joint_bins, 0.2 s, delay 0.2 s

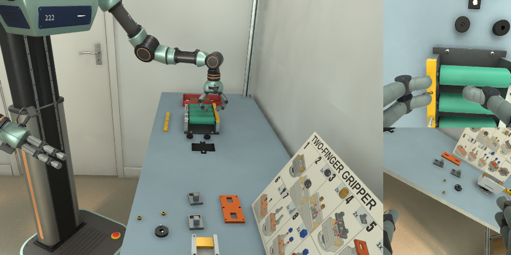R joints -50 67 117 32 1 74, 388 -327 1003, 71 42 -56, 68 -60 41, 126, tips 0 -75 146, 12 74 147, -12 74 147. L joints 19 26 69 24 -89 18, 507 445 910, 2 1 -100, -89 -45 -2, 36, tips 0 27 130, 12 -26 130, -12 -26 131. Torso joints 884. Base. Camera 989 -798 1406, -39 83 -41, 90 44 3

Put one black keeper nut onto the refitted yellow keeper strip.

128 128 128 128 128 128 255 128 128 128 128 128 128 128 128 128 130 113 122 114 134 131 73 128 128 128 128 128 128 128 128 128 128 128 128 128
